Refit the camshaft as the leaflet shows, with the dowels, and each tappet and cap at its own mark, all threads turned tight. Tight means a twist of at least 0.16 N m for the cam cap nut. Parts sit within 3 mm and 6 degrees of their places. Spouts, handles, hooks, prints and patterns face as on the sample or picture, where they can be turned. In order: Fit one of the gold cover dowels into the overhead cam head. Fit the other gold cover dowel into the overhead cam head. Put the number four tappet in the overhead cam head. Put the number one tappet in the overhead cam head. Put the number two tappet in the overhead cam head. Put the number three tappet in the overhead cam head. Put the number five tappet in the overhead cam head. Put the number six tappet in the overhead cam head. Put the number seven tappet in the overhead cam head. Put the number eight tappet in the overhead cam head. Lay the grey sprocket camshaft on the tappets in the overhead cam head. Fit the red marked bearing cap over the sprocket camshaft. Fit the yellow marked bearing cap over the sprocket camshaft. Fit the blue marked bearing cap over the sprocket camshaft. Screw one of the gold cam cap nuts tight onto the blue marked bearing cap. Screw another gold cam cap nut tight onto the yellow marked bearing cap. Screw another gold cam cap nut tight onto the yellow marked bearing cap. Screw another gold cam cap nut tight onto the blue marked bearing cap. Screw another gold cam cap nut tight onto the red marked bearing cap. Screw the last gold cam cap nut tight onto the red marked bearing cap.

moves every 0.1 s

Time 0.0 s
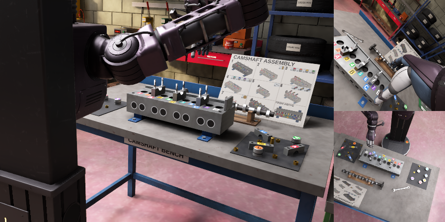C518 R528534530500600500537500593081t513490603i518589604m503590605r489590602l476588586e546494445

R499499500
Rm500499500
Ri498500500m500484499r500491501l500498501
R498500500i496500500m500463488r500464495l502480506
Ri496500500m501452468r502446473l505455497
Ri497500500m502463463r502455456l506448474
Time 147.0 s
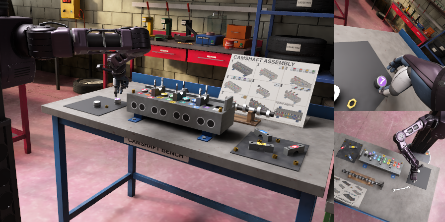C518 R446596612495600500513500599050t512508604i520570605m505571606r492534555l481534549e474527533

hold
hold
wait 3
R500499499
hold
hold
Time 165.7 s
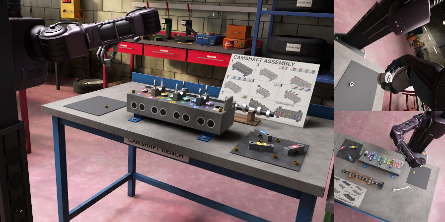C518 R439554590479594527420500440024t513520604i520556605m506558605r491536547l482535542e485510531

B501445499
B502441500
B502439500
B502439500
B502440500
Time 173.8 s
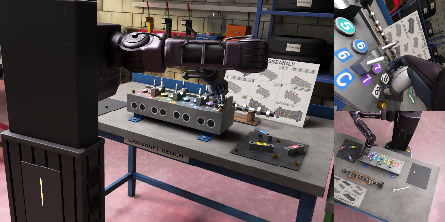C518 R553579535529594484550499587042t513512604i521566605m505567605r491535550l481534544e556525461

R499486501t500499500r500500503l500499502
R499481500r500500503l501498503
R499478500t500501500m501500500r500500502l501499502
R499478500l501499502
R499481500r500500502
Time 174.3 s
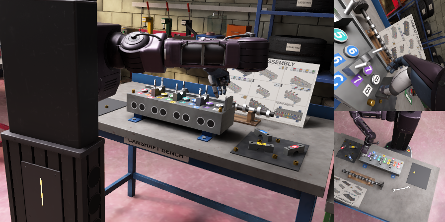C518 R553570535529594485550499587042t513512604i520567605m506567605r491534554l482532549e556524459

R499488500l500500501e498485499
Rr500500501
hold
Rr500499501l500501501
hold
Rt500499500i499501500m500499500
Rt500495501i498506501m499492497
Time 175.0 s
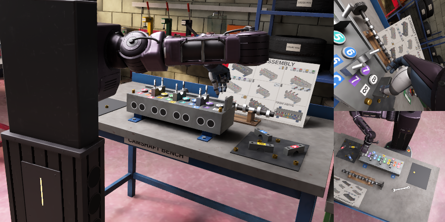C518 R553568535529594484550499587042t513512604i520567605m506567605r491534556l482533550e555520459

Rt500487501i496514501m498476482
Rt500481499i495519499m499472466
Rt500483498i494516498m501481466
Rt500489498m501492477
Rm500499490
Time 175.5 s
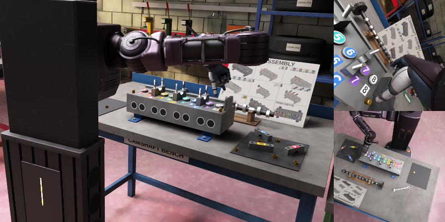C518 R553568535529594484550499587059t512491604i513588604m505538568r491534556l482533550e555520459

Rm500499495
Rm500500497
R499496501500500501500t500511501i500488501
R499488501502501503500
R494488503505502508500t500514500i500488500
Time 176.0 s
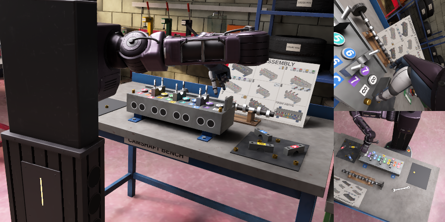C518 R553566535528595485550499587047t513498605i513578606m505537563r491534556l482533550e555520459

R486496507508504514500t500512500i500490500
R482510511510505518500t500503500i500498500m500500499
R484523511511505519500t501512500i501488500m500500498r500500498l501500499
R489527507510504516500t500505500i500497500m500500499r500500499l501500500e500520490
R494524503507503511500t501514499i501488499m500500498r500500498l500500499e500518490
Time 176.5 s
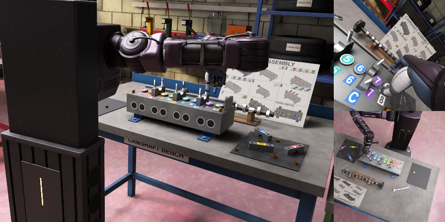C518 R546572540501600500556500583027t513512605i513565606m505537562r491534555l482533550e555524456

R497516501504501505500t499499500i499502500m500500501r500500501l500500501
hold
hold
R499500500500500500500t500498500
hold
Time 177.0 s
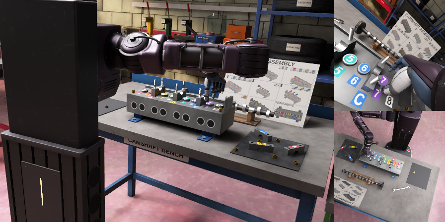C518 R545576540496600503557500582028t512511604i512567606m505537562r491534556l482533550e555527455

hold
hold
R499502500t500504500i500496500l500500499
R499505499t501512498i501488498m500500498r500500498l500500498
R499508499t501506499i501494499m501500500r500500499l500500499
R499510500t500499500i500501500r501500500
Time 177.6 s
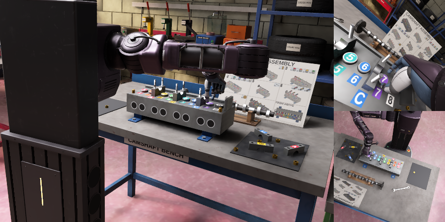C518 R545578540496600503557500582016t513519603i513559604m505537561r491534554l482533549e555527454

R499509500m500500501r500500501l500500501
R499507500
R499504500
hold
hold
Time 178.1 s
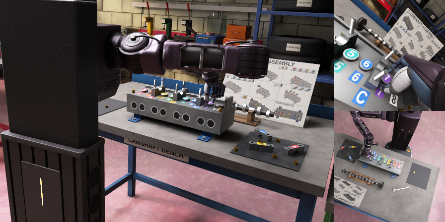C518 R545581539496600503557500582023t513514604i513564605m505537562r491534555l482533550e555528455

hold
Rt500505500i500495500
hold
Rt500505500i500495500
Rt500504500
Rt500501500
Rt500505499i500493499m500500499r500500499l501500499
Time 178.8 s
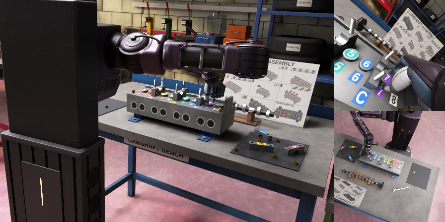C518 R545581540496600503557500582017t513519605i513561606m505537562r491534555l482533550e555528455

Rt500509498i501489497m500500497r500500497l501500498
Rt501511498i502487497
Rt501512497i502487497m500500497l501500498
Rm500500497r500500498l501500498
Rr500500498
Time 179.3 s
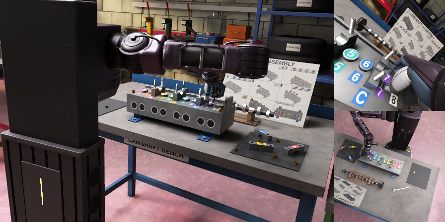C518 R545581540496600503557500582016t513520604i513559605m505537558r492533552l483533547e555528455

Rm500500497r500500498l500500498
hold
R499499501500498500500m500500498r500500498l500500498
R499499501500493500500m500500498r500500498
R499499501500488500500
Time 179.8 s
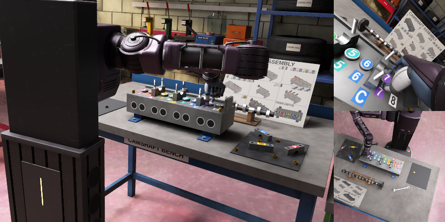C518 R545581540496600503554500584016t513520604i513559605m505537555r492533550l482533545e555528454

R499500500500490500500
Rm500501499r500501499l500501499
hold
hold
R499499500500498500500
R499499500500497500500r500501499l500501499
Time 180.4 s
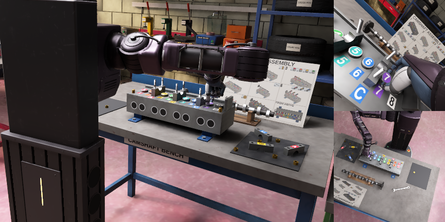C518 R545581540495600502545500589016t513520604i513559605m505538553r492534548l482534544e554529453

hold
R499500501500499500500
hold
Rr499501499
hold
R499499500t500506499i500494499
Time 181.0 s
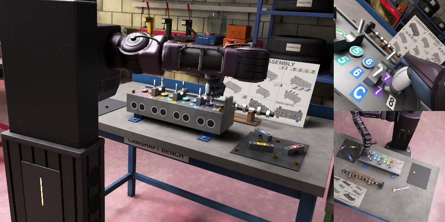C518 R545581540495600502544500590016t513520604i513559605m505538553r491536547l482535543e554529452

Rt499500500i500499500r501499501
Rt500498500i500502500
Rt500496500i500504500
R499499500
R499497500i500503500
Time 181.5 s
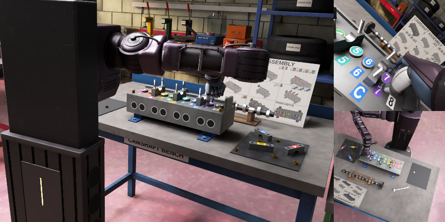C518 R545581540495600502544500590022t513516604i513563605m505538553r492534548l482535543e554530452

R499494500t500498500m500499504r500499502l500499501
R499489501m500500505r499499505l500498505
R499484501m500500505r499500504l500499503
R499479500m500500505r500500503l501498503
R499478500m500499504r500500502l501499502
